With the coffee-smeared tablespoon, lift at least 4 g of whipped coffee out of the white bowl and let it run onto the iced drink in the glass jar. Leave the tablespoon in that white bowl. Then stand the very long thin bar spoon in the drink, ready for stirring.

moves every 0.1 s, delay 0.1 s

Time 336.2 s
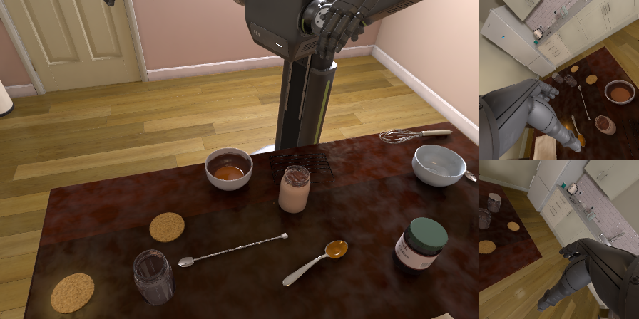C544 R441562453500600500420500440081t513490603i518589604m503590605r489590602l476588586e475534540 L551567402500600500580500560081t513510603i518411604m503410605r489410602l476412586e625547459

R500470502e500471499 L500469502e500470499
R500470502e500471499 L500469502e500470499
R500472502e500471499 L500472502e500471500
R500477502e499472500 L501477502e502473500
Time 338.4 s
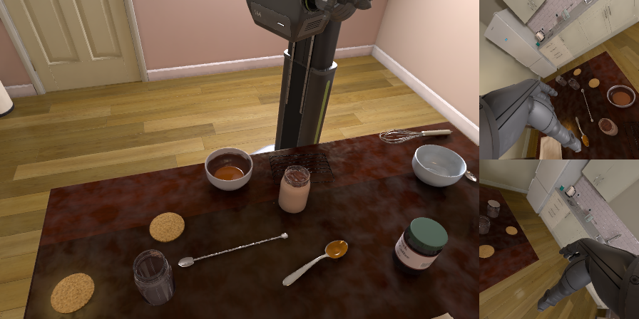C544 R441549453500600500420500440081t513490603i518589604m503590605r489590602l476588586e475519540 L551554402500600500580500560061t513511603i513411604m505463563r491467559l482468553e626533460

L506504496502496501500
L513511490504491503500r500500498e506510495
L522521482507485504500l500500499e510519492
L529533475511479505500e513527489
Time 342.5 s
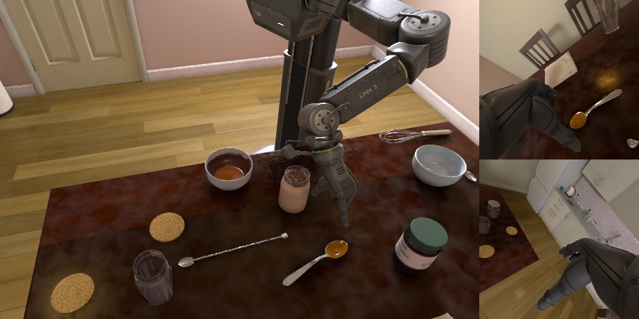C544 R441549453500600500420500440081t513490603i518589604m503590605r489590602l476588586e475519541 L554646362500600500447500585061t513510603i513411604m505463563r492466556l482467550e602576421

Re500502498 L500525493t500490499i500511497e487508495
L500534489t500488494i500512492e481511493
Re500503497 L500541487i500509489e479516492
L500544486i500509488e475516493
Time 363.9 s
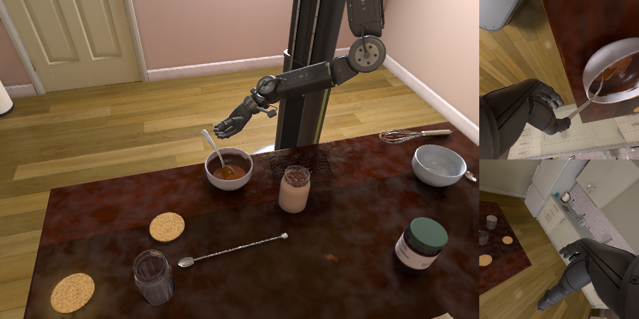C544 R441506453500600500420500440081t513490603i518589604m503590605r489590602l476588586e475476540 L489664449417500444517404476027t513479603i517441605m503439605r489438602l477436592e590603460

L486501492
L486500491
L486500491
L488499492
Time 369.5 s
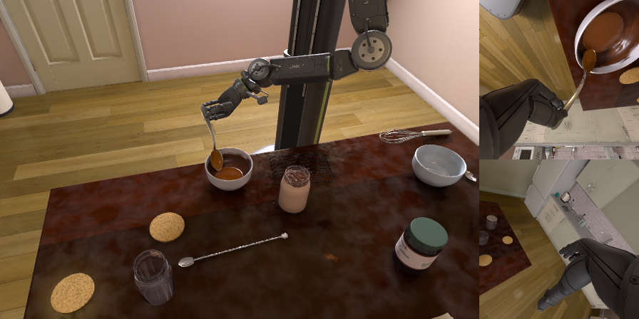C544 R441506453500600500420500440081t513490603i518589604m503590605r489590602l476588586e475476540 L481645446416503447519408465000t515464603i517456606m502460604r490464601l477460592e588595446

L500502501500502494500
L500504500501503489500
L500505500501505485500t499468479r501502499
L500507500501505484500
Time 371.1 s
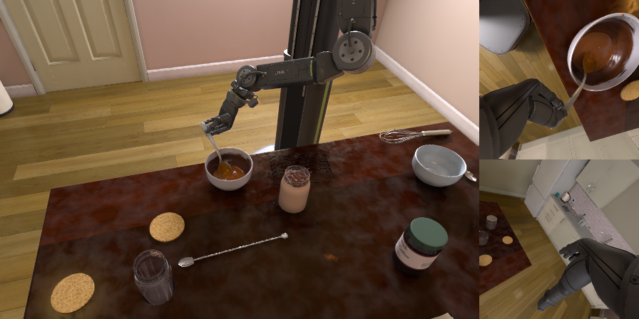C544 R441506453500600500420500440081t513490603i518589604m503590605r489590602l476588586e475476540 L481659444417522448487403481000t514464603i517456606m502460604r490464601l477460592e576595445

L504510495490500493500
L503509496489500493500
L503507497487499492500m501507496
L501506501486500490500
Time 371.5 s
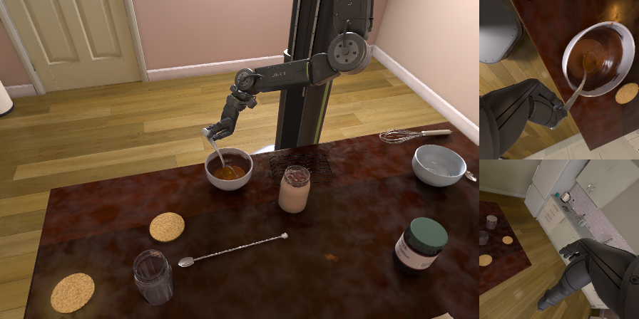C544 R441506453500600500420500440081t513490603i518589604m503590605r489590602l476588586e475476540 L483663442419522445478403493000t514464603i517455606m504459604r490464601l477460592e573597446

L499504504484499488500
L497502507482500487500t496468479i498530481m499506497
L495497509481500487500
L494492511482500488500
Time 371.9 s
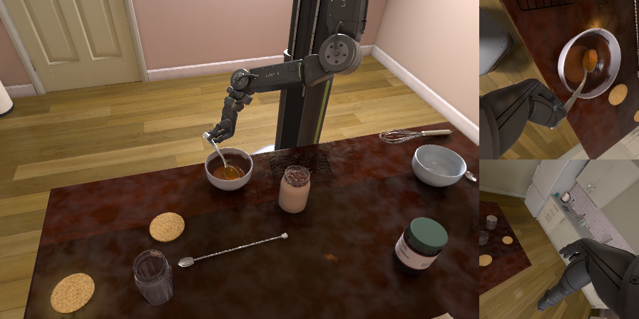C544 R441506453500600500420500440081t513490603i518589604m503590605r489590602l476588586e475476540 L482664443422522442468406508000t514464603i517456606m504459604r489463602l477460592e567599450

L494485510484500489500t497469480m501509495
L495482509487499491500
L497484506
L498490504495500497500m499507496r501504498
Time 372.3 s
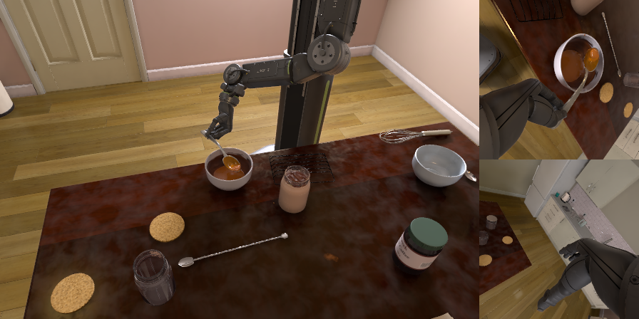C544 R441506453500600500420500440081t513490603i518589604m503590605r489590602l476588586e475476540 L481660446424521438457412523000t513464603i517456606m506458605r489463602l477460592e562600453

Lm498506497
L500498501499500500500
Lt497469480m500508495r502504498
hold
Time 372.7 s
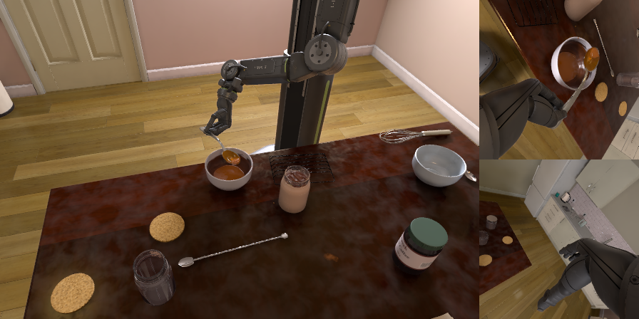C544 R441506453500600500420500440081t513490603i518589604m503590605r489590602l476588586e475476540 L480659446424521438456414525000t513464603i517456606m503458605r489463602l477460592e562600453

hold
hold
hold
hold
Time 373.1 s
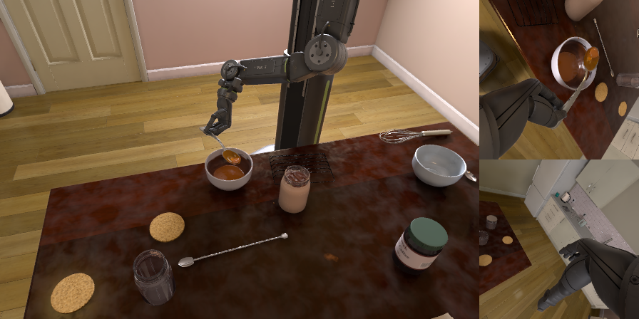C544 R441506453500600500420500440081t513490603i518589604m503590605r489590602l476588586e475476540 L480659446425520438456414525000t513464603i517456606m504458605r490463602l477460592e562600453

hold
hold
hold
hold
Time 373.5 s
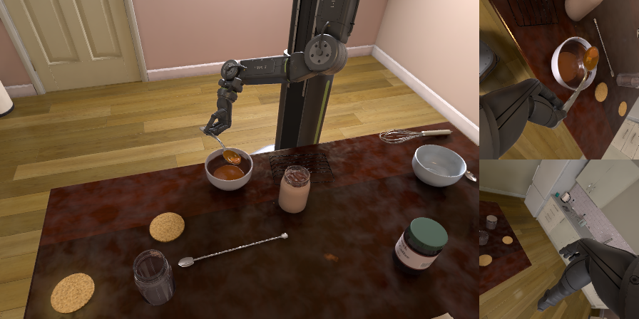C544 R441506453500600500420500440081t513490603i518589604m503590605r489590602l476588586e475476540 L480659446425520438456414525000t513464603i517456606m504458605r490463602l477460592e562600453

hold
hold
hold
hold
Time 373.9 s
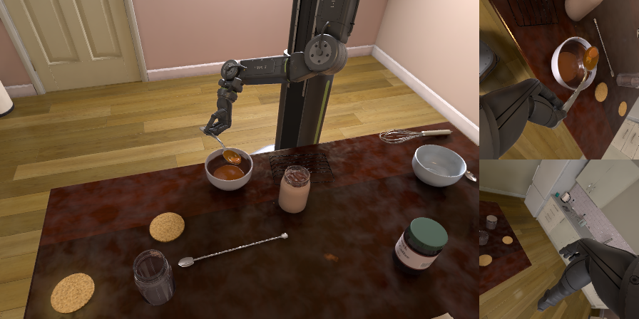C544 R441506453500600500420500440081t513490603i518589604m503590605r489590602l476588586e475476540 L480659446425520438456414525000t513464603i517456606m504458605r490463602l477460592e562600453

hold
L502498501
L507492499501501500500
L514484497502501499500
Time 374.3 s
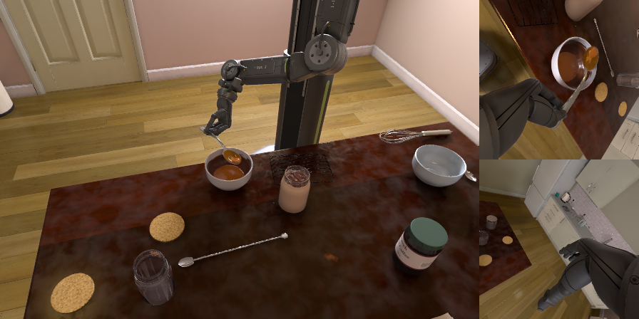C544 R441506453500600500420500440081t513490603i518589604m503590605r489590602l476588586e475476540 L480659446425520438456414525000t513464603i517456606m504458605r490463602l477460592e562600453

L523473493504502500500
L531465490506501500500t497470481i497531480e539486477
L537462484507499501500e549486480
L541464479507496502500e552486485
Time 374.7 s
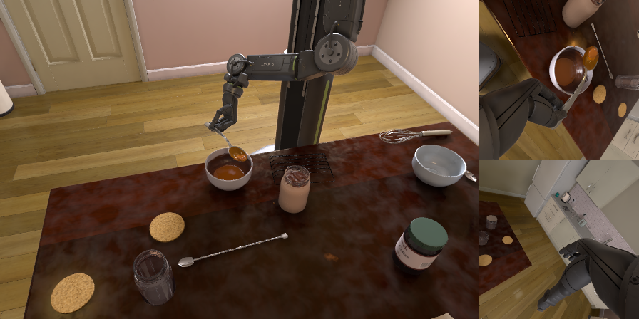C544 R441506453500600500420500440081t513490603i518589604m503590605r489590602l476588586e475476541 L487651444424524440456413521000t513464603i517456606m504458605r490462602l477460592e573597446

L542468474507493503500e549484486
L542474470507489504500
L541479466506486505500
L539482464506484506500
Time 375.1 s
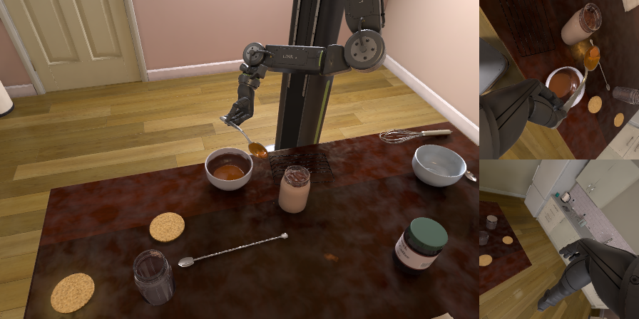C544 R441506453500600500420500440081t513490603i518589604m503590605r489590602l476588586e475476540 L502641434429527435458410508000t513464603i518456606m504458605r490462602l477460592e588591441

L535483464507483508500
L530483467508484510500
L523481472509485513500
L516480475510486516500
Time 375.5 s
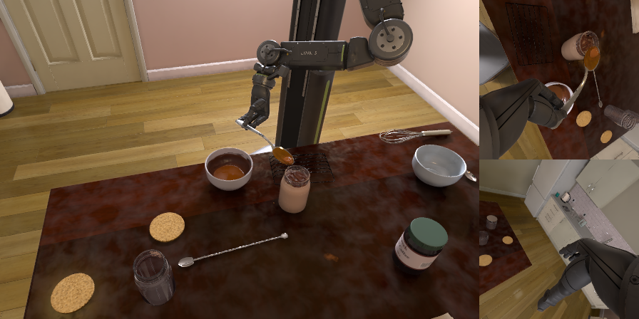C544 R441506452500600500420500440081t513490603i518589604m503590605r489590602l476588586e475476540 L511637424437527427465406496000t513464603i518456606m504458605r490462602l477460592e597583437

L511478479510486518500
L507477481511487519500
L506477482511487519500
L506477483511488520500
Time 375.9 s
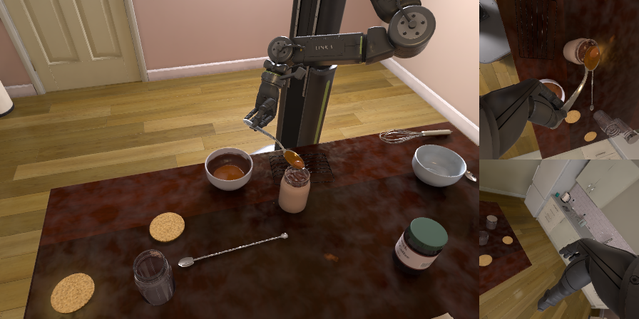C544 R441506453500600500420500440081t513490603i518589604m503590605r489590602l476588586e475476540 L515630417444524421485403481000t513464603i518456606m504458605r490462602l477460592e603575434

L507478483510488520500
L509479484510489521500
L512480485509489521500
L515482485509489522500
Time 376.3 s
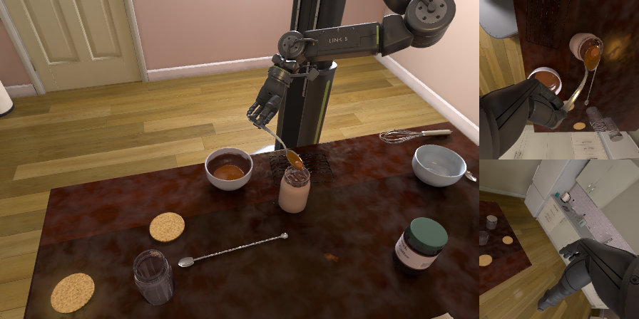C544 R441506452500600500420500440081t513490603i518589604m503590605r489590602l476588586e475476540 L518623410450521416512406469000t513464603i518456606m504458605r490462602l477460592e609566432

L519484486508490522500t498470482r502505497
L521486487507490523500
L524487488506491523500
L525488489506491523500
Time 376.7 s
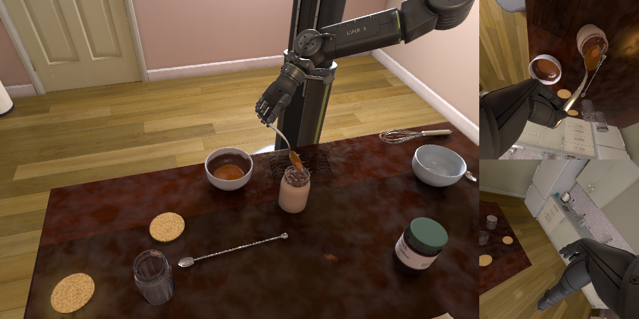C544 R441506453500600500420500440081t513490603i518589604m503590605r489590602l476588586e475476541 L524618405455517412538415464000t513465603i518456606m504458604r491462602l477460592e615554431

L526489489506491523500r500504497
L525490491507491523500
L521491493506492520500
L516492495505494517500
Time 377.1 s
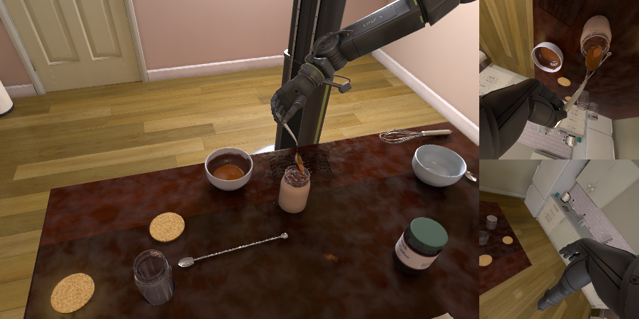C544 R441506453500600500420500440081t513490603i518589604m503590605r489590602l476588586e475476541 L531616402459512409558427464000t513465603i518456606m504458605r490461602l477460592e615539428

L511494497
hold
L503497500
hold
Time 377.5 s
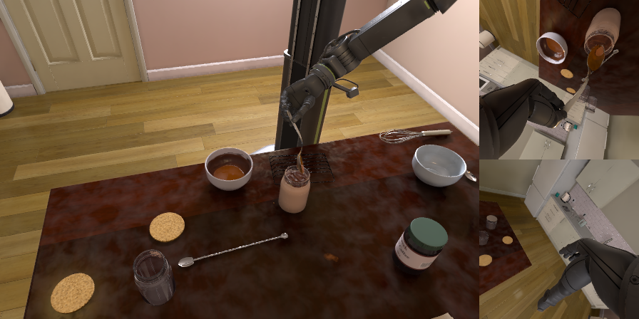C544 R441506453500600500420500440081t513490603i518589604m503590605r489590602l476588586e475476541 L535614400462511408568436464000t513465603i518456606m504458605r490461602l477460592e613535427

hold
hold
hold
hold
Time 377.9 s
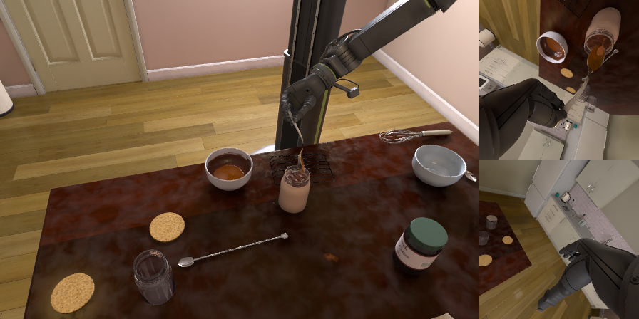C544 R441506453500600500420500440081t513490603i518589604m503590605r489590602l476588586e475476541 L535614400462511408568436464000t513465603i518456606m504458605r490461602l477460592e613535427

hold
hold
hold
hold
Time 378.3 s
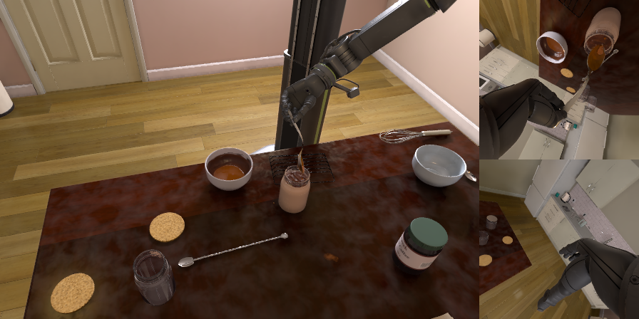C544 R441506453500600500420500440081t513490603i518589604m503590605r489590602l476588586e475476541 L535614400462511408568436464000t513465603i518456606m504458605r490461602l477460592e613535427

hold
hold
hold
hold
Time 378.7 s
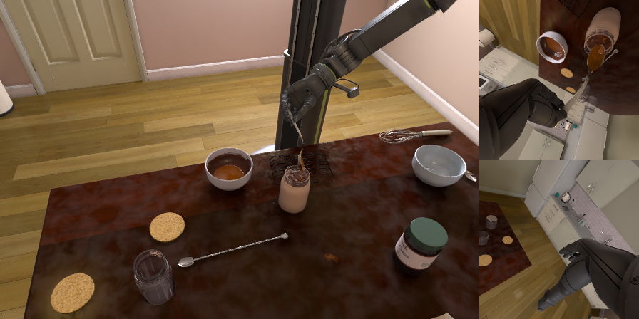C544 R441506453500600500420500440081t513490603i518589604m503590605r489590602l476588586e475476541 L535614400462511408568436464000t513465603i518456606m504458605r490461602l477460592e613535427

hold
hold
hold
hold
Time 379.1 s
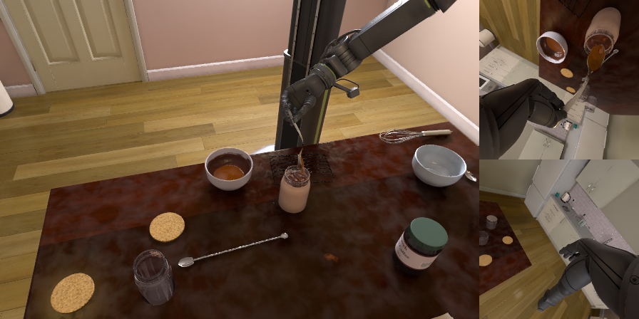C544 R441506453500600500420500440081t513490603i518589604m503590605r489590602l476588586e475476541 L535614400462511408568436464000t513465603i518456606m504458605r490461602l477460592e613535427

hold
Lt499469481m500507496
hold
hold
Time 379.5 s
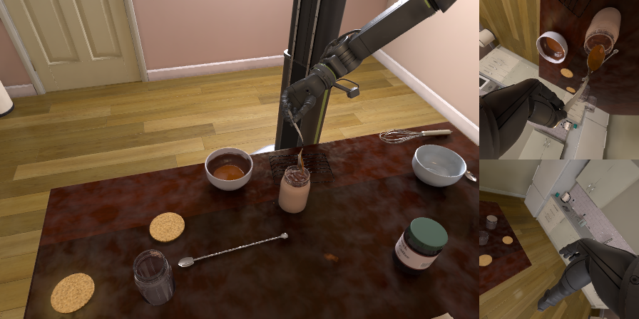C544 R441506453500600500420500440081t513490603i518589604m503590605r489590602l476588586e475476541 L535614400462511408568436464000t513465603i518456606m504458605r490461602l477460592e613535427

hold
hold
hold
hold
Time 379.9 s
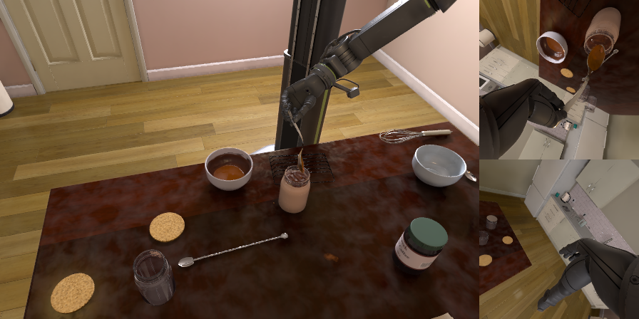C544 R441506453500600500420500440081t513490603i518589604m503590605r489590602l476588586e475476541 L535614400462511408568436464000t513465603i518456606m503458605r490461602l477460592e613535427

hold
hold
hold
hold
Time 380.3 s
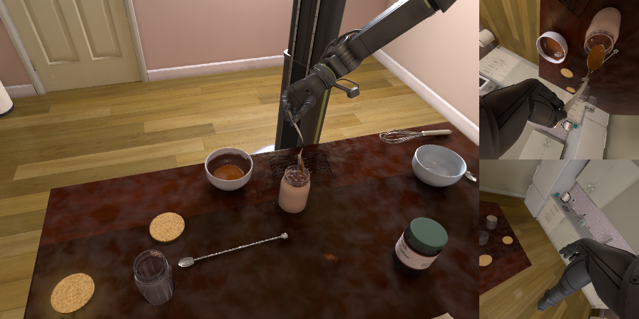C544 R441506453500600500420500440081t513490603i518589604m503590605r489590602l476588586e475476541 L535614400462511408568436464000t513465603i518456606m503458605r490461602l477460592e613535427

hold
hold
hold
hold
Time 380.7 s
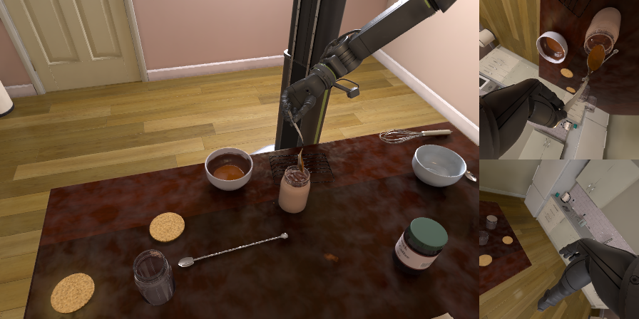C544 R441506453500600500420500440081t513490603i518589604m503590605r489590602l476588586e475476541 L535614400462511408568436464000t513465603i518456606m503458605r490461602l477460592e613535427

Lt500470482m501508496
hold
hold
hold
